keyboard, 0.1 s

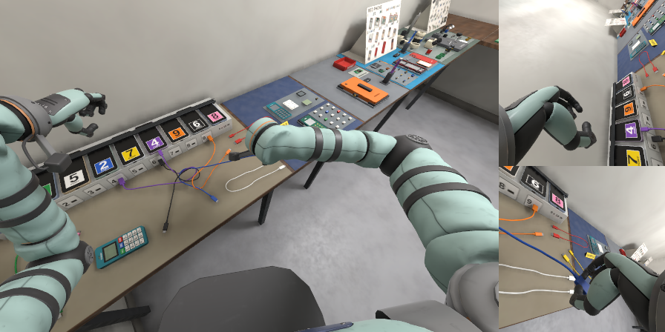R 59 432 336, 10 99 -1, 11 0 99, 5, tips 14 27 90, 15 52 92, 6 38 53. L -317 265 303, -14 88 46, -29 41 -87, 12, tips 14 -22 90, 14 -57 92, 5 -36 62. Base. Head -9 46. Camera 1329, 2 82 58, 100 -2 0

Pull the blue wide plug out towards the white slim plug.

R> d20 r4 w4 x5 L> x1
